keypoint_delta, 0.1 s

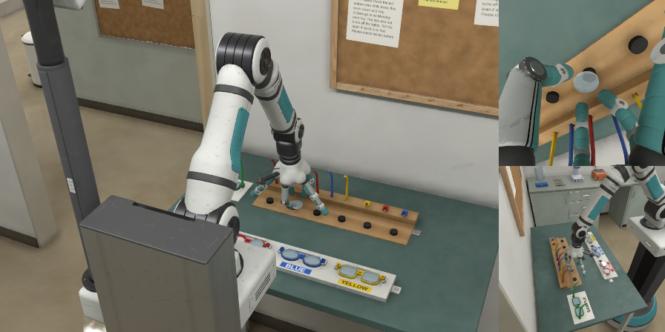R 75 1094 1485, 6 99 13, 44 -14 89, 43, tips 0 -30 147, 113 -37 129, 17 24 147, -17 24 146, -111 -36 131. Base. Camera 1146, -3 55 84, 100 5 0

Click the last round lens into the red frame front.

R500502499500502500504498507t500500500i500500500m500500500r500500500l498499498
